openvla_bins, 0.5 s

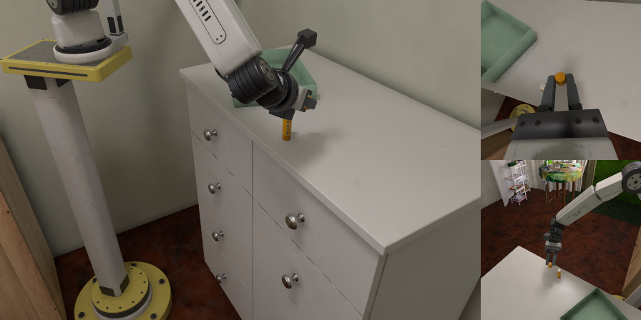R 122 -110 745, 55 4 83, 77 35 -53, 17. Camera 441, -2 -82 -57

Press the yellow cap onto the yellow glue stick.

106 127 149 126 124 126 1
